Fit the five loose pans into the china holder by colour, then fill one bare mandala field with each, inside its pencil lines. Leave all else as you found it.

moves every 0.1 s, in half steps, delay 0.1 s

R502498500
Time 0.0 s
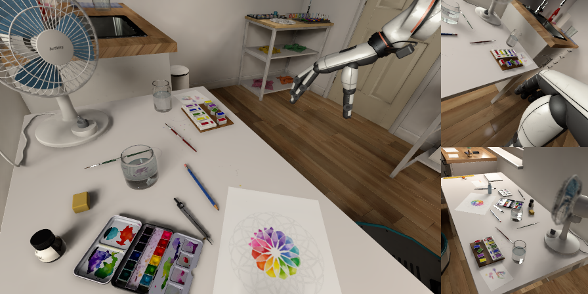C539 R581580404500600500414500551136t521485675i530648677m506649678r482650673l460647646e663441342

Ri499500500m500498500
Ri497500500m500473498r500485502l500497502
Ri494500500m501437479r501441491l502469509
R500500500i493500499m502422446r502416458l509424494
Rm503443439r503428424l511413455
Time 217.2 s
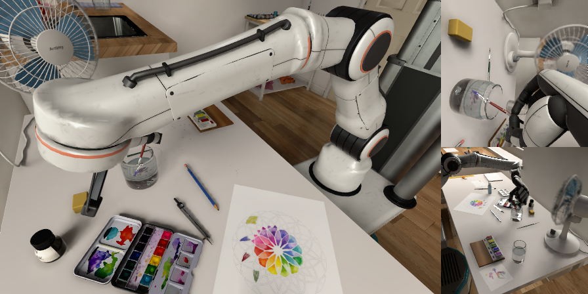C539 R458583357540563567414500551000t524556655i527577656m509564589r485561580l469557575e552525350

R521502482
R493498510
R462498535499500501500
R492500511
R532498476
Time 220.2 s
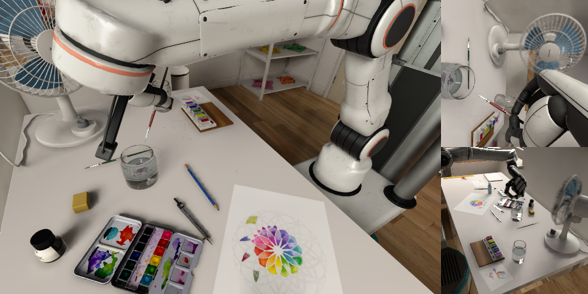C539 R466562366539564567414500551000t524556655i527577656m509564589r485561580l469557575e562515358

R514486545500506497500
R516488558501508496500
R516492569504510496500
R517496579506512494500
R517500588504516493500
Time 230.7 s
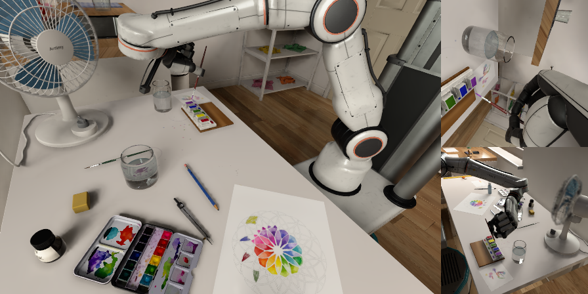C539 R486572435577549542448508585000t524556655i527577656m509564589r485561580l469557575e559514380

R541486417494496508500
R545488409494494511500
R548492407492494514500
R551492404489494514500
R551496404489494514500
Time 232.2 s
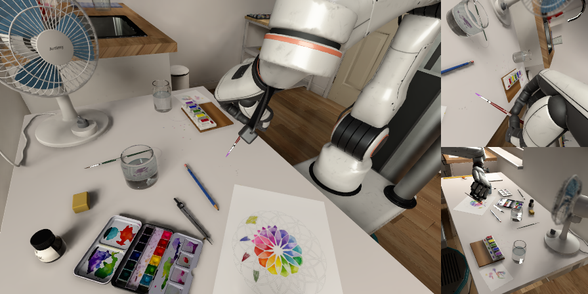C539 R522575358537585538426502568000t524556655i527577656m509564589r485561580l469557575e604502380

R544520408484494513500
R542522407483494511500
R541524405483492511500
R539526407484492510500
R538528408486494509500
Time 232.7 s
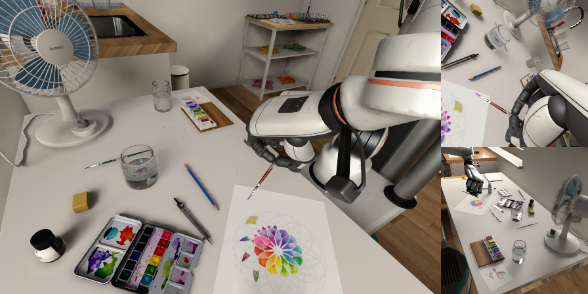C539 R533581332522593529421500561000t524556655i527577656m509564589r485561580l469557575e604502380

R534530412486494509500
R530530422486496506500
R525530432489496503500
R520528443492496503500
R517528455492498503500
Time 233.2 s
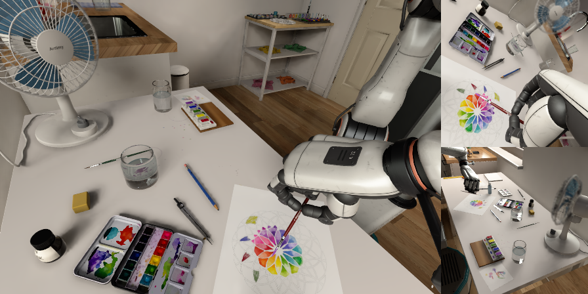C539 R541590310515596522418499557000t524556655i527577656m509564589r485561580l469557575e601502372

R511530466493498501500
R508528475496498501500
R504526484496498501500
R501522493
R500512500
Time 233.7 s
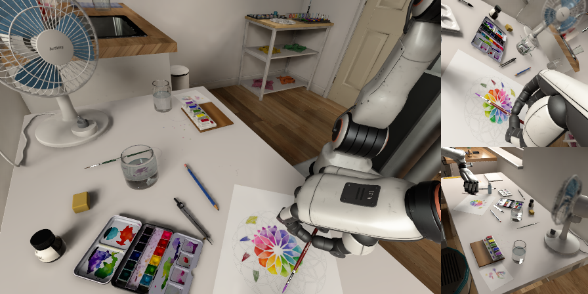C539 R544598302512597519417500555000t524556655i527577656m509564589r485561580l469557575e600503368

hold
hold
hold
hold
hold
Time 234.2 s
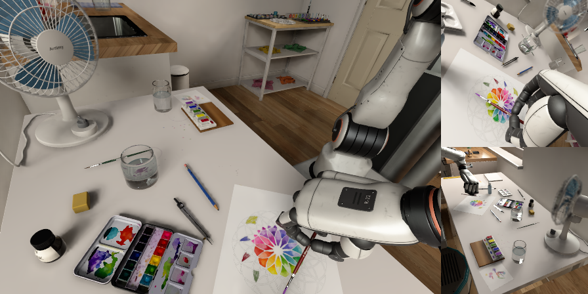C539 R544599302512598518417500555000t524556655i527577656m509564589r485561580l469557575e600503368

R497500503
hold
hold
hold
R503510508
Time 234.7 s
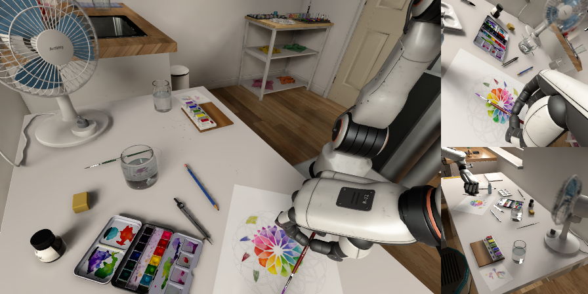C539 R543599302512598518417500555000t524556655i527577656m509564589r485561580l469557575e600503368

R504518513
R506518511
R504512507
R506506508
R510500513
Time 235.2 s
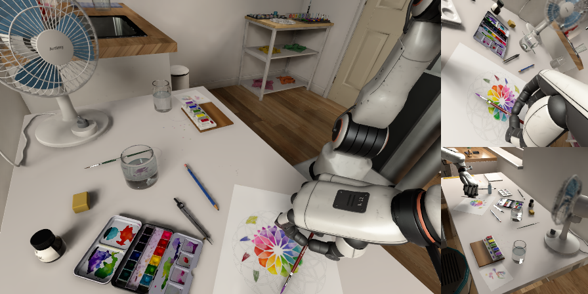C539 R545603304512598518417500555000t524556655i527577656m509564589r485561580l469557575e600502369

R511498514
R511498514
R510500513
R507498510
R503494506
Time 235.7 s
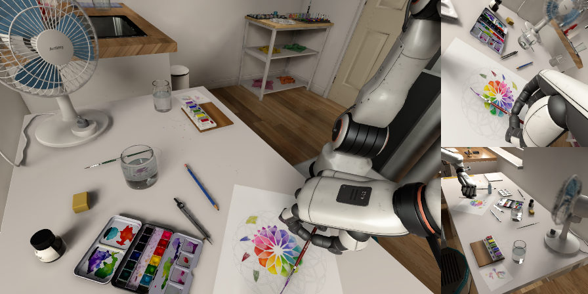C539 R548603307512598518417500555000t524556655i527577656m509564589r485561580l469557575e601502372

R503490503
R501492501
hold
hold
R487500490
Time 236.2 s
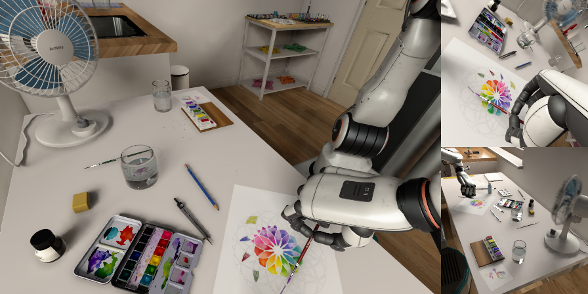C539 R548602308512598518417500555000t524556655i527577656m509564589r485561580l469557575e602502373

R479500482
R486504489
R496508501
R503506508
R506500508499500501500
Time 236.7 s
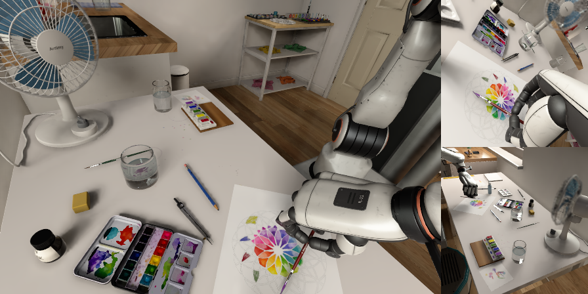C539 R545603305512597518417500555000t524556655i527577656m509564589r485561580l469557575e600502370

R507498510
R507498510
R507498510
R506498508
R503494506
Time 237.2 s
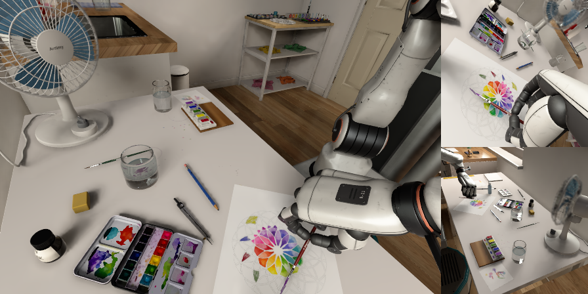C539 R547603307512598518417500555000t524556655i527577656m509564589r485561580l469557575e601502373

R501490504
hold
hold
hold
R490498487
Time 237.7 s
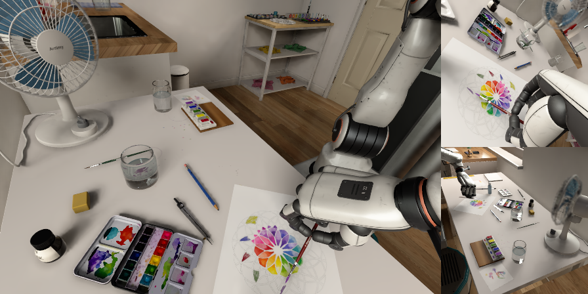C539 R548602308512598518417500555000t524556655i527577656m509564589r485561580l469557575e602502373

R479500476
R483504483
R496508499
R506506508
R507500513
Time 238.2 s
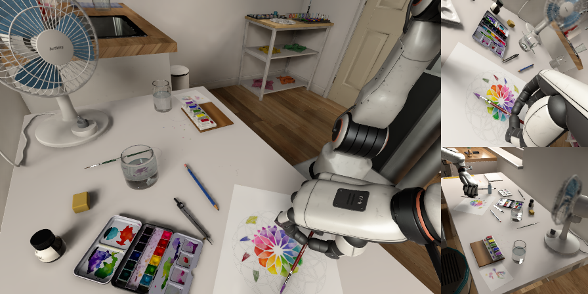C539 R545603305512598518417500556000t524556655i527577656m509564589r485561580l469557575e600502370

R509498514
R509500514
R506498511
R506498508
R504494507
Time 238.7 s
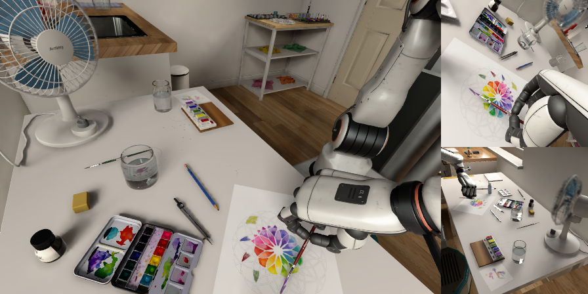C539 R547603308512598518417500555000t524556655i527577656m509564589r485561580l469557575e601502373

R503490506
hold
hold
hold
R489498483
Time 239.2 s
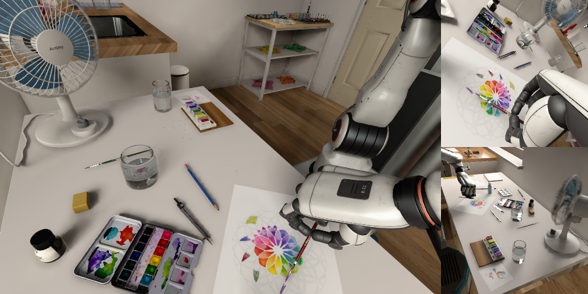C539 R548602308512598518417500555000t524556655i527577656m509564589r485561580l469557575e602502374

R477498469
R483504477
R496510499
R503506511
R506500517
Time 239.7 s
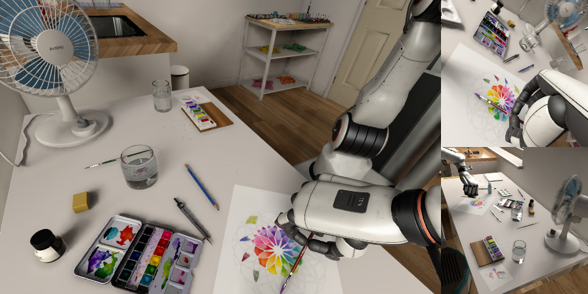C539 R545603305512598518417500556000t524556655i527577656m509564589r485561580l469557575e600502369

R509498517
R510500516
R507498513
R506498511
R504494507
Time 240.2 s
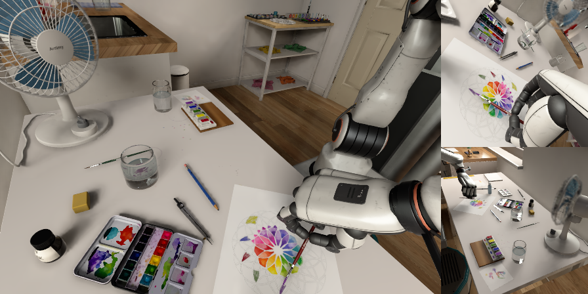C539 R547603308512598518417500555000t524556655i527577656m509564589r485561580l469557575e602502373

R501490504
hold
R499496501
hold
hold
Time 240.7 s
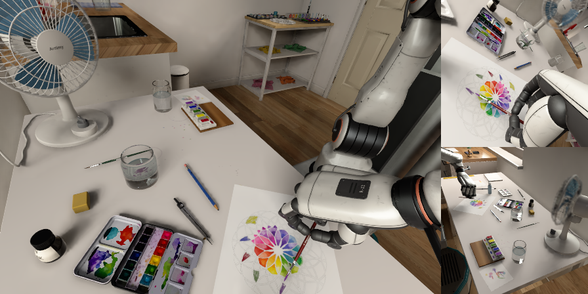C539 R547601309512598518417500555000t524556655i527577656m509564589r485561580l469557575e602502374

R493500484
R484500470
R489506477
R500508497
R507506507
